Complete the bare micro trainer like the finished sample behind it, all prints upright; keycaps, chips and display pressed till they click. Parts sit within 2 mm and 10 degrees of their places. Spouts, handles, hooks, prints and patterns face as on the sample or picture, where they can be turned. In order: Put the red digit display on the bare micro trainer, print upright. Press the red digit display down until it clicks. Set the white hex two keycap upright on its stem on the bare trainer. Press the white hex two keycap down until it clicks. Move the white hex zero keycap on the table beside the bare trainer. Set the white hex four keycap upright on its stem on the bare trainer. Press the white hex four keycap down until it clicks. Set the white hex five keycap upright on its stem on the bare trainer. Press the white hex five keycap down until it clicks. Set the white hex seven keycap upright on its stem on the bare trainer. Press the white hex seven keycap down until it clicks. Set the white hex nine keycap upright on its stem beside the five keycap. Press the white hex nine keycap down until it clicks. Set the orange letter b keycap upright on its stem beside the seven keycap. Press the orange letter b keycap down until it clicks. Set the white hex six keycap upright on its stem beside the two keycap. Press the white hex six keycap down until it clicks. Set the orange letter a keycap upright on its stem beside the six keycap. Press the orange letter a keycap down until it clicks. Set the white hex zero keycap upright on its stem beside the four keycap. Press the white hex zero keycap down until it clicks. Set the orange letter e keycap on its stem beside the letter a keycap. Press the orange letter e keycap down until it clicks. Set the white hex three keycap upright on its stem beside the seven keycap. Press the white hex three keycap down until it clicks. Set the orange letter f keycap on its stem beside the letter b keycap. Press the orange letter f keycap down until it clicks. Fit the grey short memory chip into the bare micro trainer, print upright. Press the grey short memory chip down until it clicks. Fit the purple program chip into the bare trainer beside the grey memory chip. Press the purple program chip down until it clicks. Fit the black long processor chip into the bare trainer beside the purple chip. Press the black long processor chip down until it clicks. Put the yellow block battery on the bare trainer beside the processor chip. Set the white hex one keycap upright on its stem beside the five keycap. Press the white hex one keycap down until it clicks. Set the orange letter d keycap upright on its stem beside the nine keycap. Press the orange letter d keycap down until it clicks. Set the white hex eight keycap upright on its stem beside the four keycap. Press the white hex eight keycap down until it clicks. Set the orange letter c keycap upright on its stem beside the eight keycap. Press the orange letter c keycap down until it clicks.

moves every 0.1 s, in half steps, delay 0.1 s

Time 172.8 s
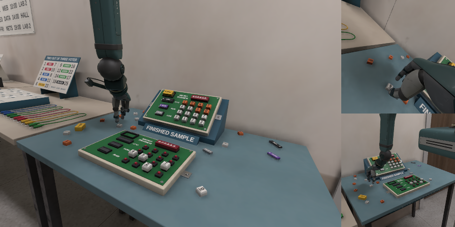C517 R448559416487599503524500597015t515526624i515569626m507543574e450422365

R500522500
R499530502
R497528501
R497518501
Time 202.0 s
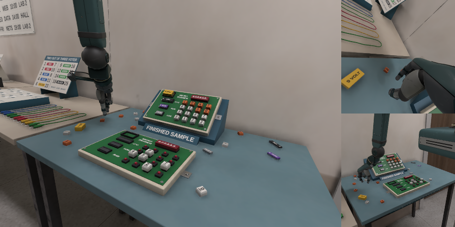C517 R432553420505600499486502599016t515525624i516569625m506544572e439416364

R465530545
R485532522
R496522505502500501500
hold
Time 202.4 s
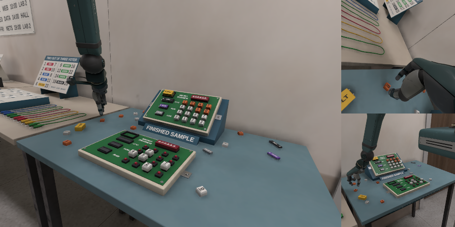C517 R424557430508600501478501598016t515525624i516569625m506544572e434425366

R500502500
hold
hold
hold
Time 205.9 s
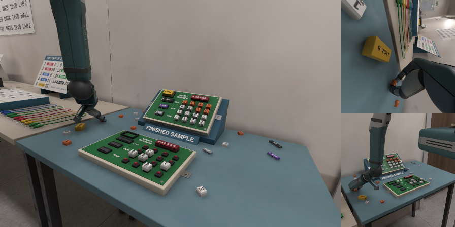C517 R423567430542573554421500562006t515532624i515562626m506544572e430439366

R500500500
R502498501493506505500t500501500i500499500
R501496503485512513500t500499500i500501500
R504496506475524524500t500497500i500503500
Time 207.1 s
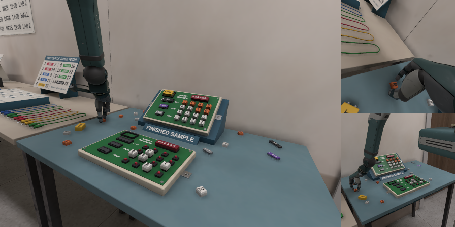C517 R424566431487599502508499600018t515524624i515570626m506544574e436433367

R511506490524578569500
R511508487528562562500
R507508490529544551500
R505506494525528536500
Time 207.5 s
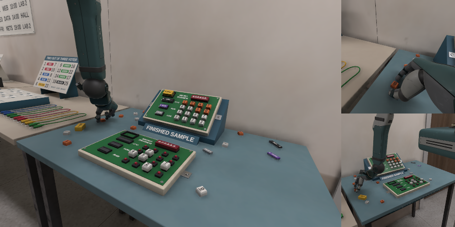C517 R425566430451581532556500583018t515524624i515570626m506544574e438439367

R504504495519518525500
R503502499
R500502500505502504500
hold
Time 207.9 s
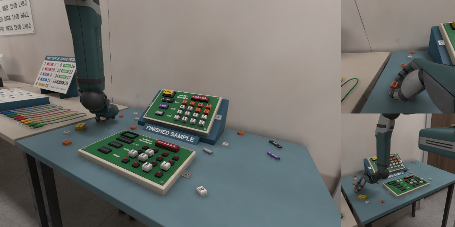C517 R425567430445569546565501576018t515524624i515570626m506544574e439446367

R500500500
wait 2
R501500498502502501500t500506500i500493499
R504500497503502504500
R504500497503502504500i500494500
R501500498t500504500i500496500
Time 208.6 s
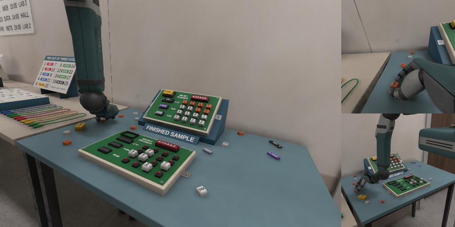C517 R425567430444568548565500576012t515528624i516565625m506544574e439446367

Rt500504500i500496500
Rt500504500i500495500
Rt499500500i500499500
Rt500500499m500500499
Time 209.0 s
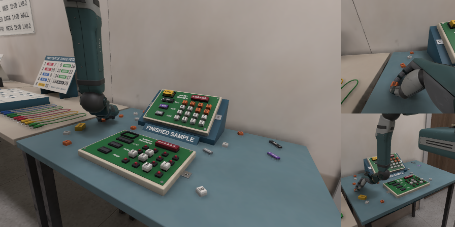C517 R425567430444567549566500576006t516532625i515562626m506544574e439447367

R499500502493496492500
R498498504486488482500t500503499i500498499
R497494507476476466500m500500499
R496494509470462452500
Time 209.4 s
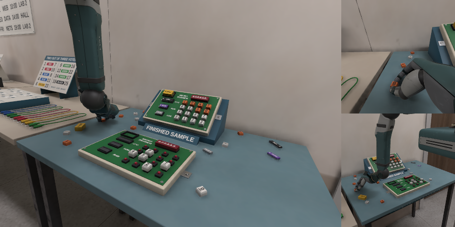C517 R425567430446572543563500578007t516531624i516561625m506544573e439444367

R493494510468444438500t499502500
R491494509471428431500
R489496508479416428500
R488498506491412431500
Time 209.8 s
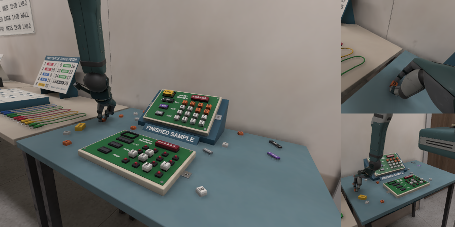C517 R425566430466593515537499593006t516532624i515561625m506544573e438435367

R488500501501416438500
R490500497507428448500
R493500497508448464500
R495500497507468477500
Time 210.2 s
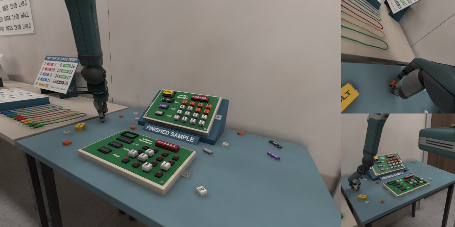C517 R425566431512599504473500596006t515531624i515561625m506544573e434433367

R496500498505484489500
R500502500502494496500
R500502500
hold
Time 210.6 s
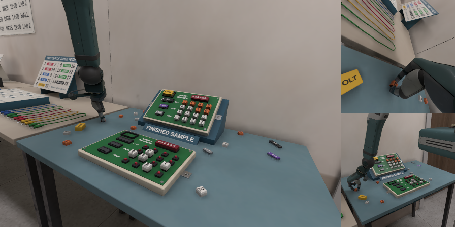C517 R424566431521597510458500591006t515531624i515561625m506544573e433433367

Ri500499500
R502500501499504502500t500501500
R502500501497506505500t500499500i500501500
R504498502497508505500t500497500i500503500
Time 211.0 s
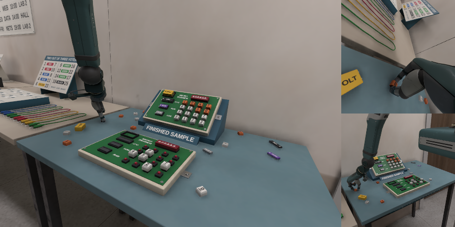C517 R424566431521597509459500591006t515531624i515561625m506544573e433433367

R504498502497508505500t500497500i500504500
R502498501500506504500i500503500
Rm500500501
R500500500500500500500
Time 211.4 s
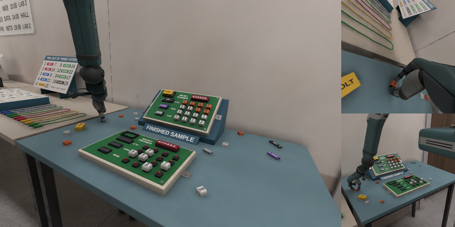C517 R425566431518598506464501593010t515529625i516564625m506544573e434433367

hold
Ri499501500
Rt500506500i500496500
hold
Rt500506500i500495500
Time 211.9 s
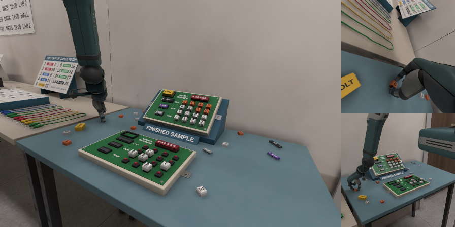C517 R425566431518598507464500593010t515529625i515565625m506544574e434433367

Rt500501500i500499500
Rt500501499
Rm500500499
hold
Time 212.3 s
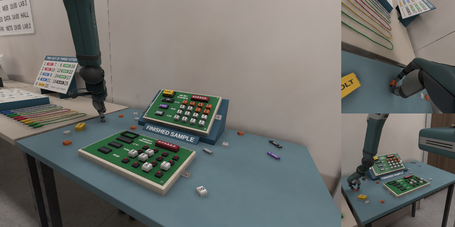C517 R425566431518598507464500593006t515532625i515562626m506544574e434433367

hold
R500498500
hold
R500496500
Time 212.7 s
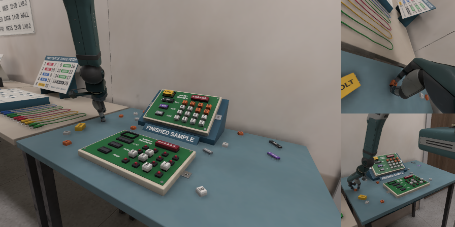C517 R425566431518598507464500593006t515532624i515562626m506544573e434433367

R503490499
R508470493500502500500
R516448481500504500500i500499499
R539438456500508500500
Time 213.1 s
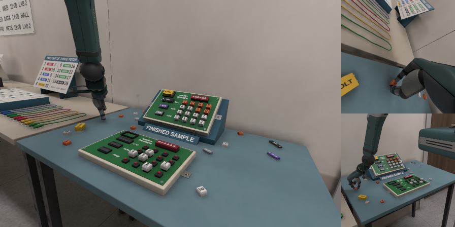C517 R425563430518598506464500593006t515532624i515562626m506544573e434430366

R562442430500510500500
R582464408500516500500i500499500
R592486396498518499500
R599500390498522499500
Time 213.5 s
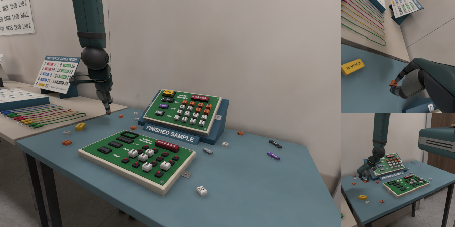C517 R438552415518598506473499596006t515532624i515562625m506544573e440415364

R600502388498524499500
R601502386500526500500
R603502387498528499500
R604500390498530499500
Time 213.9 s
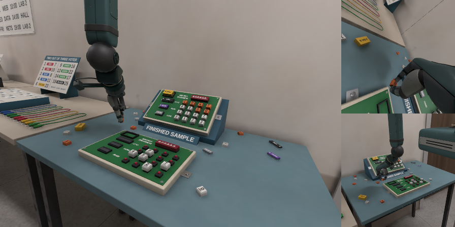C517 R457552392518598502489499599006t515532624i515562625m506544573e453412363

R604500390498534499500
R602500389500536500500
R603502387498538499500
R603502387499542497500
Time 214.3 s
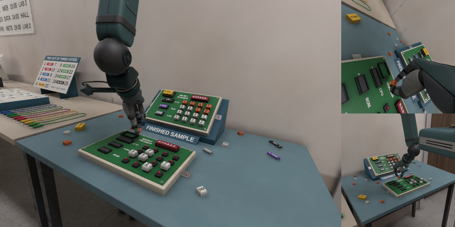C517 R477552370518598498513500599006t515532624i515562625m506544573e471413359

R602502389499544497500
R593500398499542497500
R579504414498536499500
R554516442498524499500
